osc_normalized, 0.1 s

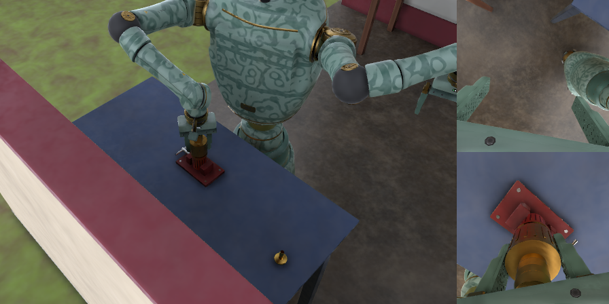R 422 -43 110, 0 0 -100, 61 -79 0, 55. L 182 580 324, 0 0 -100, 0 -100 0, 110. Base. Camera 1171 454 1099, -59 -31 -75, -47 88 1

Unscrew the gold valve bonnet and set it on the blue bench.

[0.000, 0.000, 0.000, -0.002, 0.002, -0.086, 0.12, 0.000, 0.000, 0.000, 0.000, 0.000, 0.000, -1.00, 0.000, 0.000, 0.000]
